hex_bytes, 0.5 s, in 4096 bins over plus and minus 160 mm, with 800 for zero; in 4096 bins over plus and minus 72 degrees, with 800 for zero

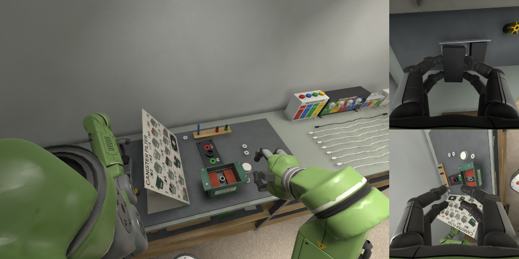R 194 426 244, -1 77 64, -7 64 -77, 25, tips 18 -20 147, 18 20 146, -18 20 147, -18 -20 147. L -377 735 466, 2 100 -2, 15 -2 -99, 36, tips 18 25 146, 18 -27 146, -18 -27 146, -18 26 146. Base. Camera 1638, 0 74 67, 100 0 0

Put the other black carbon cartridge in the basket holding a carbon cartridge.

800800800800800800CDB8008008008008008008008008008008008007D67BF8868147EF796D4B800800800800800800800800800800800800800800800
